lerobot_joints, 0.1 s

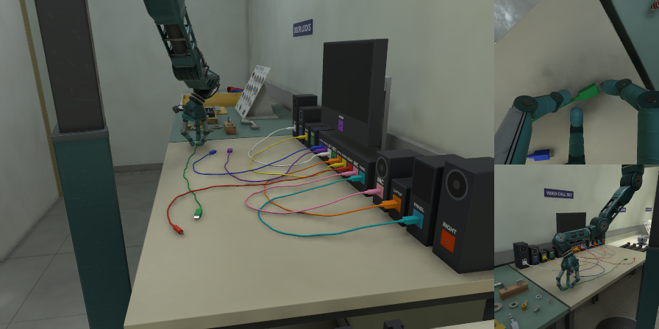R joints -60 37 47 32 -104 52, 262 431 871, 3 8 -100, 99 15 5, 38, tips 0 -18 153, 41 23 152, -15 9 153. Torso joints 786. Base. Camera -78 -922 1210, 36 88 -30, 92 -38 -3
{"j1.pos": -59.9, "j2.pos": 36.7, "j3.pos": 46.7, "j4.pos": 31.8, "j5.pos": -103.8, "j6.pos": 51.7, "grip.pos": 26, "thumb_x.pos": 0.0, "thumb_y.pos": -17.9, "thumb_z.pos": 152.7, "index_x.pos": 40.6, "index_y.pos": 23.5, "index_z.pos": 152.0, "middle_x.pos": -14.9, "middle_y.pos": 8.6, "middle_z.pos": 152.6, "t1.pos": 785.9, "forward.pos": 0.0, "left.pos": 0.0, "turn_left.pos": 0.0}

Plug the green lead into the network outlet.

{"j1.pos": -59.9, "j2.pos": 36.8, "j3.pos": 45.6, "j4.pos": 32.0, "j5.pos": -102.5, "j6.pos": 52.0, "grip.pos": 26, "thumb_x.pos": 0.0, "thumb_y.pos": -18.3, "thumb_z.pos": 152.8, "index_x.pos": 40.8, "index_y.pos": 23.4, "index_z.pos": 151.9, "middle_x.pos": -14.9, "middle_y.pos": 9.0, "middle_z.pos": 152.6, "t1.pos": 785.9, "forward.pos": -0.1, "left.pos": 0.0, "turn_left.pos": 0.0}
